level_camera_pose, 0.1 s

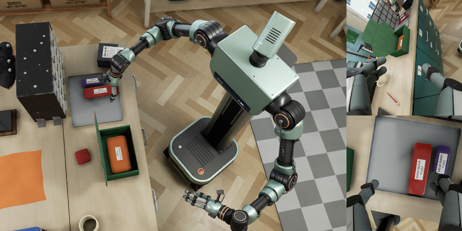R -175 1543 801, -30 94 -13, -41 0 91, 107, tips 0 -63 145, 12 61 146, -12 61 146. L 247 1421 245, -70 48 53, 66 72 21, 75, tips 0 47 145, 12 -45 147, -12 -45 147. Base. Camera 1652, 10 91 40, 99 -11 0
R456886450470594487459500591107t500500500i500500500m500500500 L562855311430548553566572521075t500500500i500500500m500500500 B500500500

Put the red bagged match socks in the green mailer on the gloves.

R451887457467594490472500596107i500500501m500500501
